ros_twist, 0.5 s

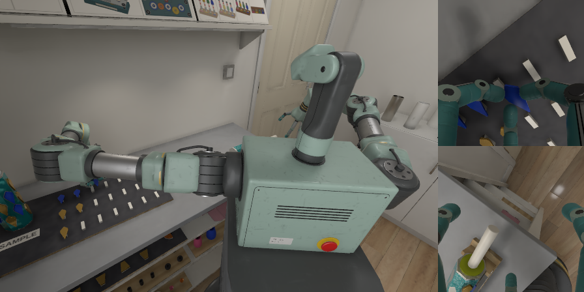R 725 -207 137, 29 24 -93, -71 -59 -37, 138, tips 0 -77 146, 67 38 146, -67 39 147. L 283 717 47, 0 0 -100, 53 -85 0, 20, tips 0 20 133, 14 -9 133, -15 -9 132. Base. Camera -335 196 659, 84 0 -54, 3 -100 5

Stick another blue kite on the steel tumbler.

right_twist: {linear: {x: -0.001, y: 0.000, z: 0.000}, angular: {x: 0.00, y: 0.00, z: 0.00}}
right_gripper: {position: 0.139}
right_thumb: {thumb_x: 0.000, thumb_y: 0.000, thumb_z: 0.000}
right_index: {index_x: 0.000, index_y: 0.000, index_z: 0.000}
right_middle: {middle_x: 0.000, middle_y: 0.000, middle_z: 0.000}
left_twist: {linear: {x: 0.111, y: -0.234, z: 0.087}, angular: {x: 0.00, y: 0.00, z: -0.54}}
left_gripper: {position: 0.006}
left_thumb: {thumb_x: 0.000, thumb_y: -0.004, thumb_z: -0.004}
left_index: {index_x: -0.002, index_y: 0.004, index_z: -0.004}
left_middle: {middle_x: 0.002, middle_y: 0.004, middle_z: -0.002}
cmd_vel: {linear: {x: 0.000, y: 0.000}, angular: {z: 0.000}}
